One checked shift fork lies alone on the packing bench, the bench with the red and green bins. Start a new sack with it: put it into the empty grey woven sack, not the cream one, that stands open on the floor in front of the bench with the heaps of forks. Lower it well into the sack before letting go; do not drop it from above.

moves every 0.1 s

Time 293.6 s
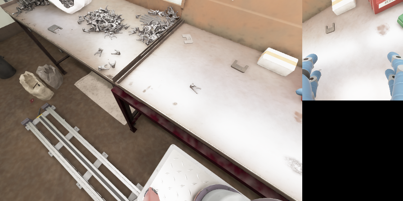C561 R614575281516580557562537431126t518426647i518574647m482574647r482426647e539464212

hold
R498501503500498500500t500504500i500496500m500496500r500504500
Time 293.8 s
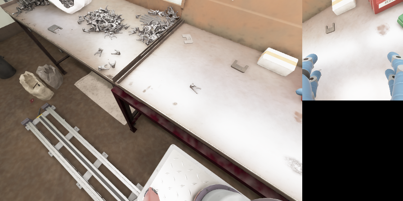C561 R614575281516580557562537431126t518426647i518574647m482574647r482426647e539464212

R496502507500495499500t500507500i500493500m500493500r500507500
R492504513500491499500t500510500i500490500m500490500r500510500
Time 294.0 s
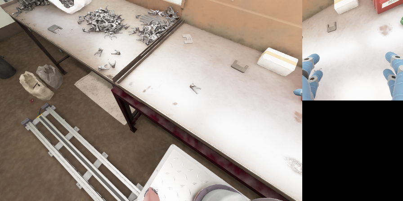C561 R613575283514580558565536434120t518432647i518568647m482568647r482432647e540464213

R488506518501487498500t500510500i500490500m500490500r500510500
R485508522501484498500t500509500i500490500m500490500r500510500
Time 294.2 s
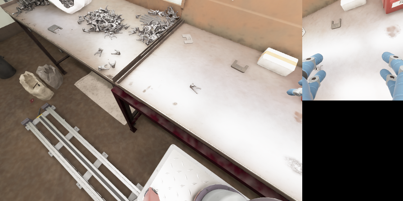C561 R610577287509580560572536441107t518438647i518562647m482562647r482438647e542464214

R482509525502482497500t500507500i500489500m500489500r500511500
R481509526502482497500t500505500i500489500m500489500r500511500
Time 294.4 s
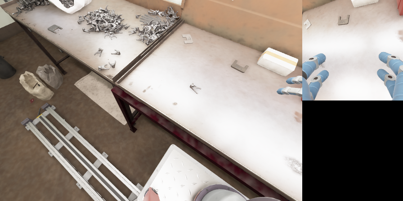C561 R607578291505579561578535448099t518442647i518557647m482557647r482443647e546463216

R480509525502482497500t500505500i500489500m500489500r500511500
R479509525503481497500t500506500i500489500m500489500r500511500
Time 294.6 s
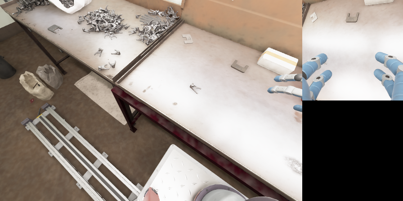C561 R602580297497578562586533462087t518446647i518549647m482549647r482451647e550463218

R478510525504481497500t500507500i500489500m500489500r500511500
R477510524504481497500t500508500i500496500m500496500r500504500
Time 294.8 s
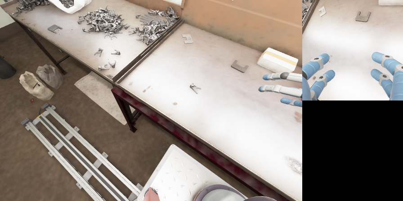C561 R597582303491577563591532475076t518450647i518543647m482543647r482457647e554464222

R476510524504482496500t500509500i500496500m500496500r500504500
R475510523504482496500t500509500i500497500m500497500r500503500
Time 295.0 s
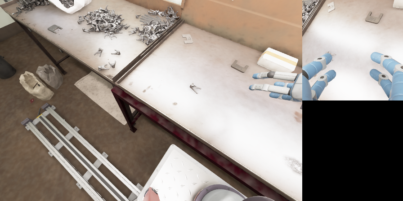C561 R592584308485576564595529488070t518456647i518542647m482542647r482458647e557464225

R474511523505482496500t500500499i500494499m500494499r500506499
R474511522505482497500t500509499i500480497m500480497r500520497
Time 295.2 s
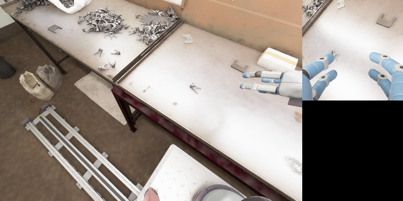C561 R587587312479574564596527501065t518457647i518538647m482538647r482462647e560465229

R473512522505482496500t500502500i500499500m500499500r500501500
R472512522506482496500t500508500i500495500m500495500r500505500
